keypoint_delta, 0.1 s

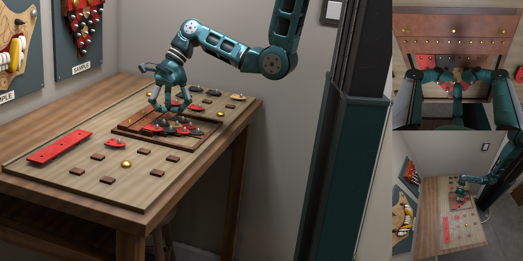R -44 537 1383, 0 100 0, 79 0 62, 18, tips 0 -17 136, 15 8 136, -15 9 136. Base. Camera 601, 3 39 92, 100 -7 0

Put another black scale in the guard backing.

R523495545504500503497500498t500500500i500500500m500500500 B500500500
